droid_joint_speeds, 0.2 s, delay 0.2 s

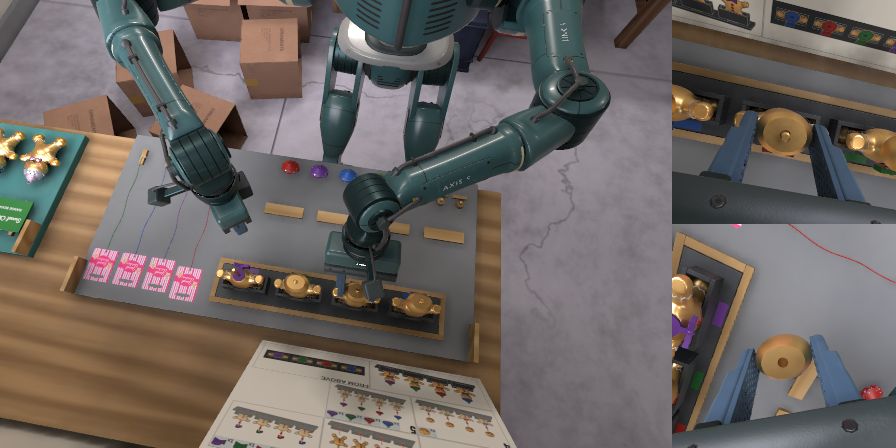R joints 104 42 -105 87 98 -87 -86, 522 -244 129, 1 -4 -100, -78 -63 2, 44. L joints 96 5 -99 63 78 -75 -118, 615 -3 121, 39 3 -92, 1 -100 -2, 44. Torso joints 329. Base. Camera 733 -22 746, -35 -6 -94, -17 98 1

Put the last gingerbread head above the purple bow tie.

[-0.02, -0.03, 0.06, -0.06, -0.03, 0.01, -0.69, 0.69, 0.00, 0.00, 0.00, -0.01, 0.00, 0.00, 0.00, 0.69, -0.001, 0.000, 0.000, 0.00]
